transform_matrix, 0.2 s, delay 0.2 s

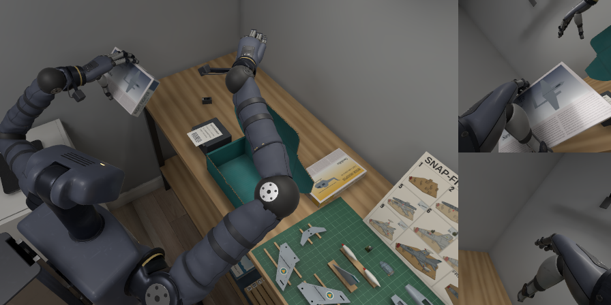R 695 3 1232, 62 28 -73, 67 30 68, 96, tips 15 -12 123, 21 106 124, 4 106 125, -13 107 122, -28 104 102. L 462 330 1142, 59 -11 -80, -78 17 -60, 96, tips 15 26 115, 21 -119 115, 4 -119 117, -12 -118 115, -28 -112 97. Base. Camera -50 -488 1837, 51 39 -76, 60 -80 -1
right matrix: -0.412 0.667 0.620 0.695 0.911 0.302 0.280 0.003 0.000 0.681 -0.733 1.232; gripper: 0.096; thumb: 0.015 -0.012 0.123; index: 0.021 0.106 0.124; middle: 0.004 0.106 0.125; ring: -0.013 0.107 0.122; little: -0.028 0.104 0.102
left matrix: -0.202 -0.780 0.592 0.462 -0.979 0.166 -0.115 0.330 -0.009 -0.603 -0.798 1.142; gripper: 0.096; thumb: 0.015 0.026 0.115; index: 0.021 -0.119 0.115; middle: 0.004 -0.119 0.117; ring: -0.012 -0.118 0.115; little: -0.028 -0.112 0.097
base: 0.000 0.000 0.000

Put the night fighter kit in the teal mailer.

right matrix: -0.412 0.668 0.619 0.696 0.911 0.300 0.283 0.003 0.003 0.681 -0.733 1.232
left matrix: -0.310 -0.796 0.520 0.476 -0.951 0.260 -0.169 0.234 -0.001 -0.547 -0.837 1.098; thumb: 0.012 0.013 0.120; index: 0.022 -0.108 0.120; middle: 0.005 -0.111 0.119; ring: -0.012 -0.111 0.118; little: -0.029 -0.113 0.096
